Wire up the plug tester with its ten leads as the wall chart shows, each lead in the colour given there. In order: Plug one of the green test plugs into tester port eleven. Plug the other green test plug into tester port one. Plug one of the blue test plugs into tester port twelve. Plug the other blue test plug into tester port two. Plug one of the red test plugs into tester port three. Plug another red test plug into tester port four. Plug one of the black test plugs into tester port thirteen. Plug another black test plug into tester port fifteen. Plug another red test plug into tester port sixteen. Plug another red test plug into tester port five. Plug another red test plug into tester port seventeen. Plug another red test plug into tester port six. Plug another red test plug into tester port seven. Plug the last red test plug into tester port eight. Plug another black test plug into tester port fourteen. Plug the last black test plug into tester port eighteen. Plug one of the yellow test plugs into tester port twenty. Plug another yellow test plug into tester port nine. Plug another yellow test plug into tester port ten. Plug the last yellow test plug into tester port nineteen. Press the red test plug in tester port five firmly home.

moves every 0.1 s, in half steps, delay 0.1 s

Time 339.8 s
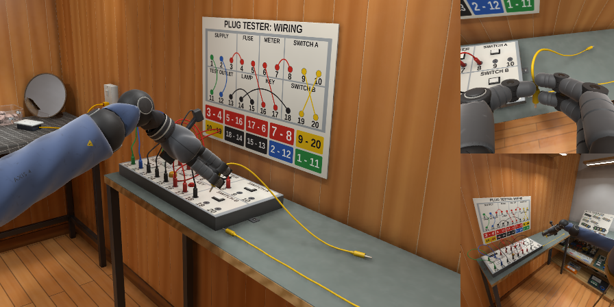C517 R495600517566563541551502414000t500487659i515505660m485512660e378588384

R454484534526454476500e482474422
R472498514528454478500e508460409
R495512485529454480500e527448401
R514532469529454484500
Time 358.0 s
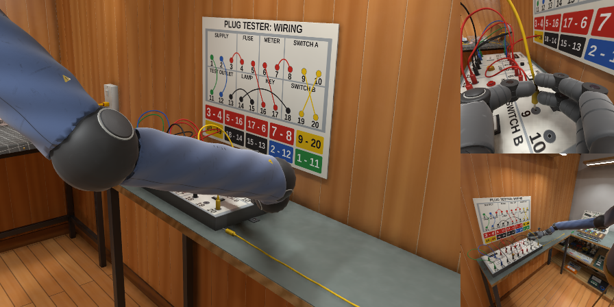C517 R511617563476516596597504524000t500486659i515505660m485511660e453552412

hold
hold
R496498501
hold
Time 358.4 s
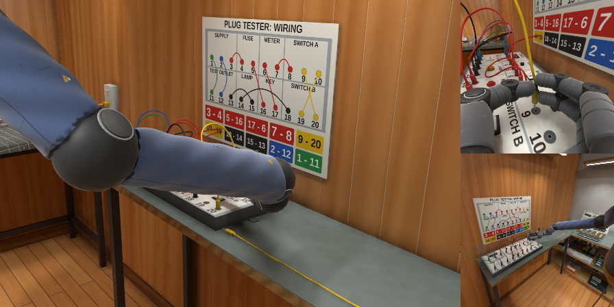C517 R511617563476516596597504524000t500486659i515506660m485511660e453553412

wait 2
R498498500502500498500
R500500498501500496500
R500500498501500496500
R500500498501500496500
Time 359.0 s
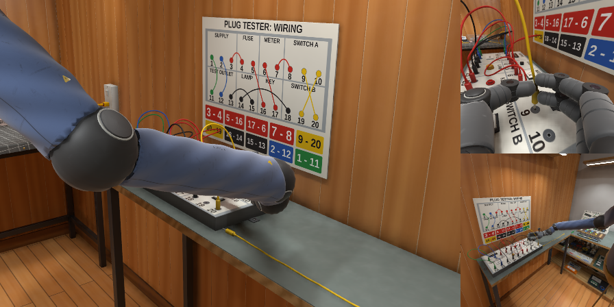C517 R511618562476516596597501524000t500486659i515506660m485511660e453553412

R496502501
R497502505
R495504507
R497504507
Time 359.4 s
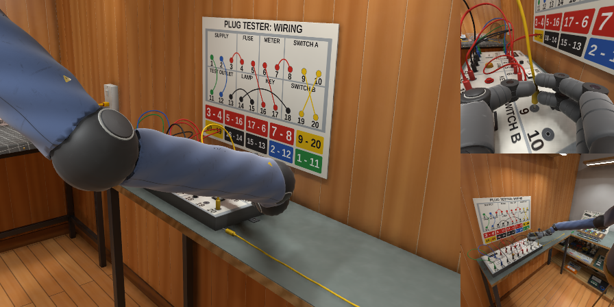C517 R511619563476515596597500524000t500486659i515506660m485511660e453553413

R496506503
R496504501
R496504499
R498504498
